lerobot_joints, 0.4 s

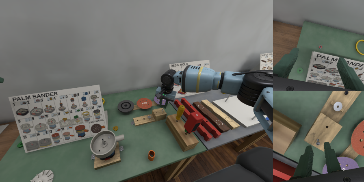R joints 117 46 -109 85 95 -77 82, 554 -317 113, 0 -1 -100, 71 71 0, 23. L joints 137 55 -102 70 -88 71 15, 653 464 369, 56 0 -83, 0 -100 0, 78. Torso joints 455. Base. Head -16 36. Camera 168 -24 566, 77 -22 -59, -28 -96 0
{"right_j1.pos": 116.9, "right_j2.pos": 46.1, "right_j3.pos": -108.7, "right_j4.pos": 84.9, "right_j5.pos": 95.1, "right_j6.pos": -76.5, "right_j7.pos": 82.5, "right_grip.pos": 21, "left_j1.pos": 136.6, "left_j2.pos": 55.3, "left_j3.pos": -101.7, "left_j4.pos": 70.0, "left_j5.pos": -88.3, "left_j6.pos": 71.1, "left_j7.pos": 14.9, "left_grip.pos": 71, "t1.pos": 455.2, "forward.pos": 0.0, "left.pos": 0.0, "turn_left.pos": 0.0, "pan.pos": -16.0, "tilt.pos": 36.5}

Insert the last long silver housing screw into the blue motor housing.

{"right_j1.pos": 114.6, "right_j2.pos": 45.9, "right_j3.pos": -108.9, "right_j4.pos": 84.1, "right_j5.pos": 93.9, "right_j6.pos": -74.6, "right_j7.pos": 82.3, "right_grip.pos": 21, "left_j1.pos": 136.6, "left_j2.pos": 55.3, "left_j3.pos": -101.7, "left_j4.pos": 70.0, "left_j5.pos": -88.3, "left_j6.pos": 71.1, "left_j7.pos": 14.9, "left_grip.pos": 71, "t1.pos": 455.1, "forward.pos": 0.0, "left.pos": 0.1, "turn_left.pos": 0.0, "pan.pos": -16.0, "tilt.pos": 36.5}
